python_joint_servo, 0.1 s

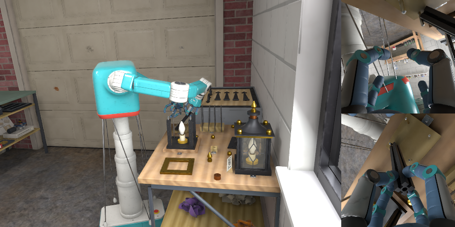R joints 70 44 -68 85 -69 88 -96, 420 -146 132, -42 28 -86, 73 -46 -51, 14, tips 0 -8 121, 18 0 120, 0 18 122, -9 0 122. L joints 50 19 -50 81 -75 87 38, 332 -24 101, -62 -55 -56, 79 -49 -38, 58, tips 0 27 123, 25 0 122, 0 -44 123, -61 0 123. Torso joints 523. Base. Camera 60 -1722 645, 15 94 -30, 98 -17 -6
right.servo_j([1.214, 0.775, -1.183, 1.488, -1.203, 1.544, -1.667])
right.gripper.move(0.014)
right.move_thumb(0.000, -0.008, 0.121)
right.move_index(0.018, 0.000, 0.120)
right.move_middle(0.000, 0.018, 0.122)
right.move_ring(-0.009, 0.000, 0.122)
left.servo_j([0.873, 0.331, -0.880, 1.414, -1.306, 1.513, 0.663])
left.gripper.move(0.058)
left.move_thumb(0.000, 0.027, 0.123)
left.move_index(0.025, 0.000, 0.122)
left.move_middle(0.000, -0.044, 0.123)
left.move_ring(-0.061, 0.000, 0.123)
torso.move(0.523)
base.move(0.000, 0.000, 0.000)

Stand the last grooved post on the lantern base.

right.servo_j([1.216, 0.772, -1.183, 1.481, -1.208, 1.540, -1.669])
right.gripper.move(0.009)
right.move_thumb(0.000, -0.009, 0.121)
left.servo_j([0.874, 0.331, -0.880, 1.411, -1.306, 1.514, 0.661])
left.move_index(0.026, 0.000, 0.123)
left.move_middle(0.000, -0.045, 0.123)
left.move_ring(-0.060, 0.000, 0.123)
